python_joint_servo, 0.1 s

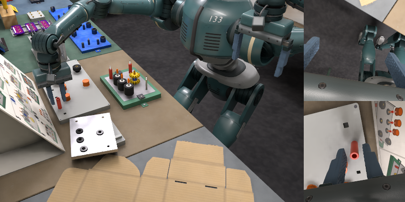R joints 104 18 -115 48 -66 84 -50, 622 -198 58, 0 0 -100, 97 -25 0, 28. L joints 156 66 -115 111 -52 115 -133, 308 319 284, 0 0 -100, 0 -100 0, 110. Torso joints 253. Base. Camera 970 606 657, -57 -57 -60, -71 70 0
right.servo_j([1.808, 0.316, -2.014, 0.832, -1.159, 1.465, -0.874])
right.gripper.move(0.028)
left.servo_j([2.722, 1.155, -2.001, 1.933, -0.915, 2.002, -2.314])
left.gripper.move(0.110)
torso.move(0.253)
base.move(0.000, 0.000, 0.000)

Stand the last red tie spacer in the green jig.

right.servo_j([1.795, 0.318, -2.016, 0.836, -1.164, 1.450, -0.868])
right.gripper.move(0.022)
